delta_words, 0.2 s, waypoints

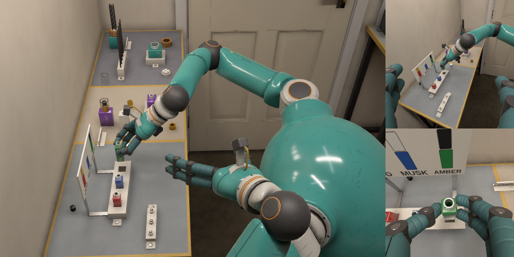R -208 821 858, -70 71 -4, -6 0 100, 16, tips 0 -18 145, 12 15 147, -12 15 147. L 28 564 559, -45 33 83, 89 17 42, 126, tips 0 75 145, 12 -74 147, -12 -74 147. Base. Camera 937, 0 66 75, 100 0 0

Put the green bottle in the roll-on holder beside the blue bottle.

R down 23 near 4 tipaway 0 close 15t500515494i500489496m500489496 L right 0 tipaway 0
